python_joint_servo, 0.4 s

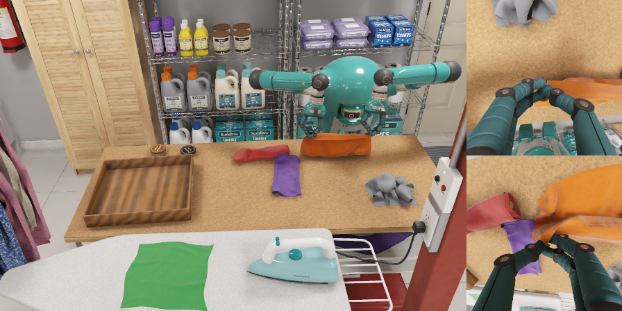R joints 136 86 -78 117 104 -101 -27, 468 -264 127, 15 -15 -98, 5 99 -14, 0, tips 0 -4 142, 12 8 146, -12 3 144. L joints 148 50 -85 99 -69 84 -12, 485 -7 145, 17 -10 -98, -4 -99 9, 0, tips 0 4 142, 12 -5 145, -12 -6 145. Torso joints 333. Base. Camera 1974 -479 1102, -81 -7 -58, -4 100 -5
right.servo_j([2.367, 1.501, -1.355, 2.046, 1.811, -1.771, -0.465])
right.gripper.move(0.000)
right.move_thumb(0.000, -0.004, 0.142)
right.move_index(0.012, 0.008, 0.146)
right.move_middle(-0.012, 0.003, 0.144)
left.servo_j([2.576, 0.874, -1.479, 1.720, -1.198, 1.465, -0.210])
left.gripper.move(0.000)
left.move_thumb(0.000, 0.004, 0.142)
left.move_index(0.012, -0.005, 0.145)
left.move_middle(-0.012, -0.006, 0.145)
torso.move(0.333)
base.move(0.000, 0.000, 0.000)

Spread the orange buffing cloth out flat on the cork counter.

right.servo_j([2.316, 1.425, -1.394, 2.047, 1.659, -1.738, -0.431])
right.move_thumb(0.000, 0.010, 0.134)
right.move_index(0.012, -0.009, 0.138)
right.move_middle(-0.012, -0.009, 0.138)
left.servo_j([2.529, 0.849, -1.531, 1.714, -1.317, 1.422, -0.214])
left.move_thumb(0.000, -0.010, 0.134)
left.move_index(0.012, 0.009, 0.138)
left.move_middle(-0.012, 0.007, 0.138)
